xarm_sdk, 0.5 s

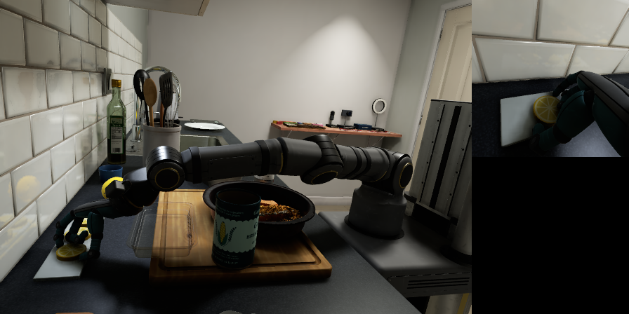R 764 155 9, 35 40 -85, 76 -65 1, 35, tips 14 7 93, 13 72 94, 5 37 62. Base. Camera 604 654 314, -21 -95 -24, -98 20 9
arm.set_servo_cartesian([763.9, 155.1, 8.6, 179.6, -32.1, 49.9])
arm.set_gripper_position(370)
arm.move_thumb(13.7, 6.6, 93.1)
arm.move_index(12.8, 71.6, 94.0)
arm.move_middle(5.1, 37.0, 62.2)
base.move(0.0, 0.0, 0.0)

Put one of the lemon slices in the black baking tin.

arm.set_servo_cartesian([763.5, 155.1, 3.5, 180.0, -31.9, 49.5])
arm.set_gripper_position(309)
arm.move_thumb(12.8, 11.1, 90.6)
arm.move_index(12.5, 68.3, 91.0)
arm.move_middle(5.1, 37.0, 61.3)
base.move(-0.1, -0.1, 0.0)
